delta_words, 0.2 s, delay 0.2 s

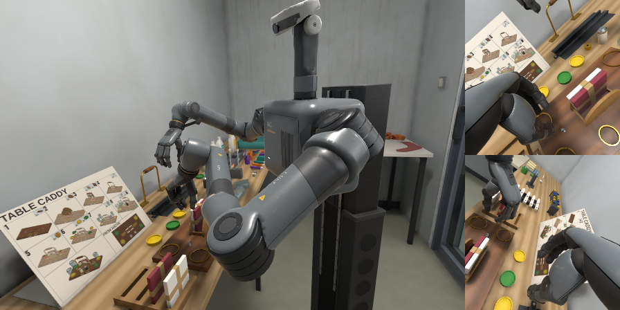R -260 270 918, 0 100 0, -51 0 -86, 50, tips 17 14 124, 27 80 125, 6 81 125, -16 80 121. L -178 368 720, 13 99 1, 88 -11 -46, 24, tips 17 -26 124, 25 -67 125, 6 -67 125, -13 -40 66. Base. Camera 545, -2 27 96, 100 6 0

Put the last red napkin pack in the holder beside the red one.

R right 0 tipaway 0 open 1t500499500i500501500m500501500r500500500 L left 23 down 7 near 91 tipaway 5 cw 3 tipleft 2 open 1t500500500i500500500m500501500r500500500 B500500500
